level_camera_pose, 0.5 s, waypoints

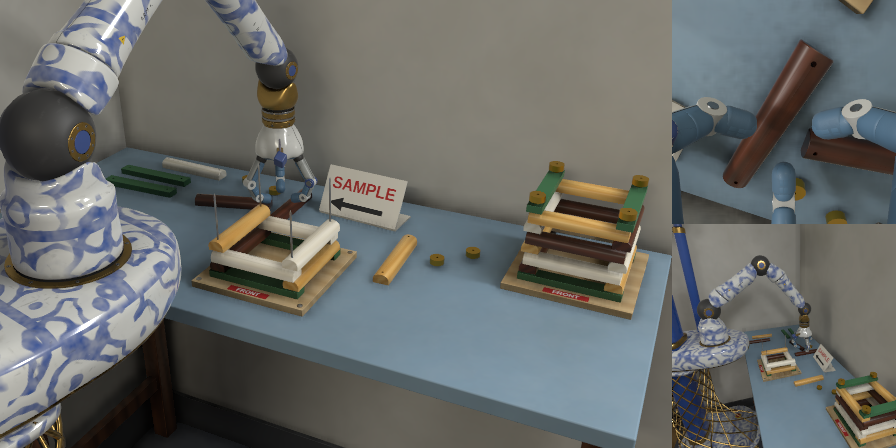R -104 631 1327, 0 100 -1, -91 0 42, 43, tips 0 -29 133, 25 15 132, -25 15 132. Base. Camera 1463, 0 46 89, 100 0 0
R474658582500600499409500542043t500500500i500500500m500500500 B500500500

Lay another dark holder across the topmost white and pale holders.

R475666584500600500409500542043
